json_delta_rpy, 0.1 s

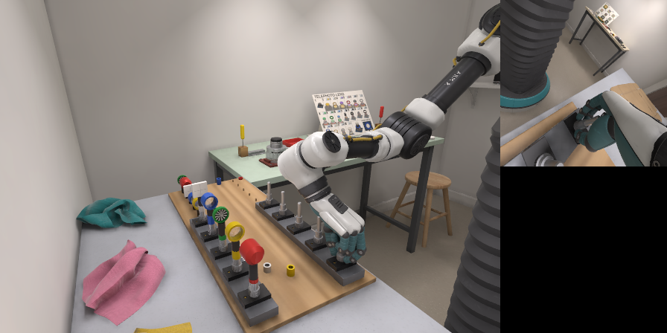R 468 -333 63, 0 0 -100, -9 100 0, 16, tips 14 29 124, 24 60 126, 7 60 125, -10 40 66, -22 39 59. Base. Camera 979 -102 459, -67 -66 -34, -69 72 -4

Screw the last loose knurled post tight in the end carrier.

{"arm": {"rotation": {"roll": -0.1, "pitch": 0.0, "yaw": -10.4}, "grip": 0.00}}
